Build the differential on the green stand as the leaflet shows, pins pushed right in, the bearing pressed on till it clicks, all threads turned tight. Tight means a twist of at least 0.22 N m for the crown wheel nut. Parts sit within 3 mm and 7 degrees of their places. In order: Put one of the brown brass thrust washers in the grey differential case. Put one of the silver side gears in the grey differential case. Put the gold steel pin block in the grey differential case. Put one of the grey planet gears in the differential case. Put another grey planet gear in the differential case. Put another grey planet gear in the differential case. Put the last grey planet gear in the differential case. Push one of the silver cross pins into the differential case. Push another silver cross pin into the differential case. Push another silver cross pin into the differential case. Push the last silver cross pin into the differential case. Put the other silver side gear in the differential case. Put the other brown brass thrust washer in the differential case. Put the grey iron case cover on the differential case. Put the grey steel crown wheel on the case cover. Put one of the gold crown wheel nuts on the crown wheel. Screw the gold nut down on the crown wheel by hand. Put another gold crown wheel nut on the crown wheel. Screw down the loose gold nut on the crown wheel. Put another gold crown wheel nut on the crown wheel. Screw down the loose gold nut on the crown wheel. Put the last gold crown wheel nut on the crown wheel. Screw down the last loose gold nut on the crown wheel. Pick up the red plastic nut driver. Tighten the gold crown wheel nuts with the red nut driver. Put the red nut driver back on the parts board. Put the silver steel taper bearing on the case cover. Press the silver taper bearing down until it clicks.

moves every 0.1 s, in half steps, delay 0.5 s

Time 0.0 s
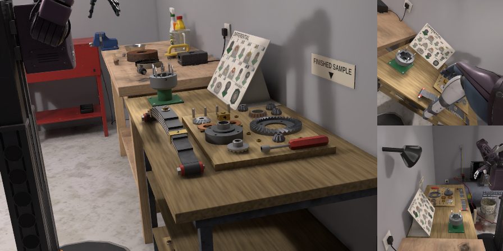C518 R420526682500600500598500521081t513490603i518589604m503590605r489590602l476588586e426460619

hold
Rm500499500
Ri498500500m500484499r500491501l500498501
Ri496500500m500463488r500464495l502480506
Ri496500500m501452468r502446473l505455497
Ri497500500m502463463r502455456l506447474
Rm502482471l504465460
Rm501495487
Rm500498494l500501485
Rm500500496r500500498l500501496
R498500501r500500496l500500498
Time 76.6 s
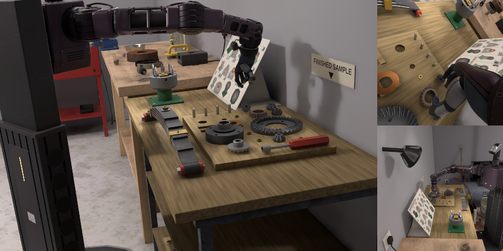C518 R543595658519592466454539580031t513510591i513569591m505536562r492534555l482533550e499529616

hold
hold
hold
hold
hold
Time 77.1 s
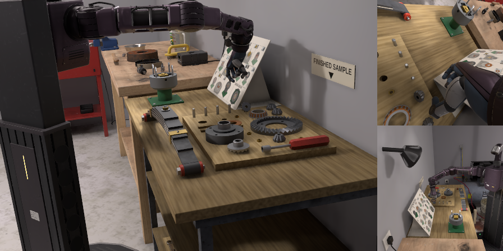C518 R540595671521592468449539577031t513510591i513569591m505536562r492534555l482533550e499529624

R496510497
R496522497
R496534497
R496538497
R496534495
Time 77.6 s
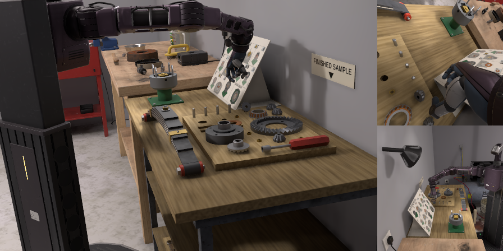C518 R540595671522592468449539577031t513510591i513569591m505536562r492534555l482533550e499529624

R496524497
R497512499500502500500
hold
hold
hold
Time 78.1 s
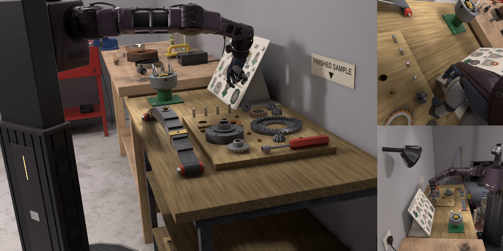C518 R540603670521592468449539577031t513510591i513569591m505536562r492534555l482533550e499533625

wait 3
Rt500500501i500500502
Rt501497506i499505508
Rt501490511i499512512
Rt500484512i500516511
Rt500484507i501512505
Rt501490502i502507500
Rt500495499i501502499
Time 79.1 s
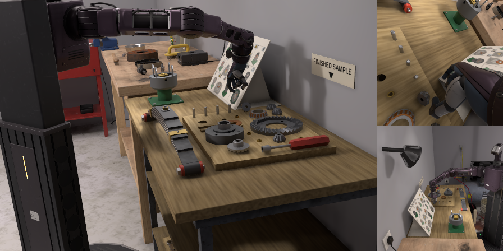C518 R540605670521592467450539577031t513509591i513570592m505536562r492534555l482533550e499534626

hold
Rt499498500
Rt499499500
hold
hold
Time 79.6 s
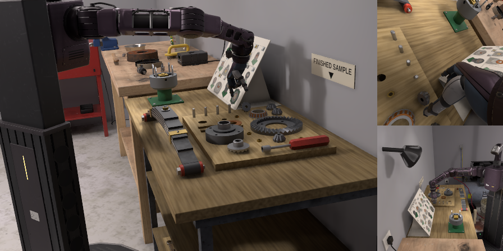C518 R540605670521592467450539577057t514491604i513585605m505536562r492534555l482533550e499534626

Rt500506501i500493500
Rt500512501i500488500
Rt500512501
Rt500513500i500490499
Rt500512500i500488500
Rt500513500i500487500
